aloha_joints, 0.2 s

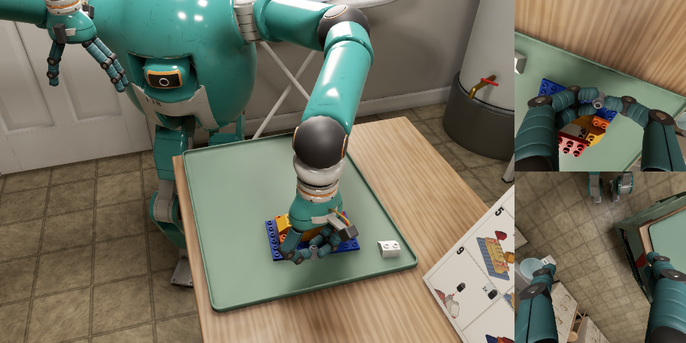R joints 135 61 -68 117 122 -98 1, 364 -80 209, 0 0 -100, 0 100 0, 126, tips 0 -75 146, 12 74 147, -12 74 147. L joints 121 69 -102 57 -67 83 -39, 631 400 54, 0 0 -100, 65 -76 0, 6, tips 0 13 129, 12 -10 130, -12 -11 131. Torso joints 389. Base. Camera 1135 403 658, -75 -14 -64, -15 99 -3
[2.107, 1.205, -1.785, 0.995, -1.175, 1.446, -0.687, 0.05, 0.000, 0.013, 0.129, 0.012, -0.010, 0.130, -0.012, -0.011, 0.131, 2.350, 1.067, -1.180, 2.049, 2.122, -1.709, 0.011, 1.00, 0.000, -0.075, 0.146, 0.012, 0.074, 0.147, -0.012, 0.074, 0.147, 0.389, 0.000, 0.000, 0.000]

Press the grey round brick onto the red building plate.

[2.226, 1.325, -1.802, 1.218, -1.230, 1.522, -0.759, 0.00, 0.000, 0.009, 0.128, 0.012, -0.007, 0.129, -0.012, -0.007, 0.129, 2.353, 1.067, -1.178, 2.049, 2.124, -1.710, 0.011, 1.00, 0.000, -0.075, 0.146, 0.012, 0.074, 0.147, -0.012, 0.074, 0.147, 0.388, 0.000, 0.000, 0.000]
